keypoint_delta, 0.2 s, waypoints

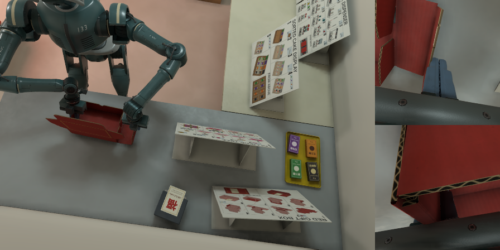R -459 1293 489, -10 87 -49, 98 0 -19, 9. L -141 1220 440, 0 100 0, 98 0 -19, 0. Base. Camera 1313, 7 93 35, 100 -8 0

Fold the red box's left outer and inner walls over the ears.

R500509501503497494494497495 L495490510505502481448494492 B500500500
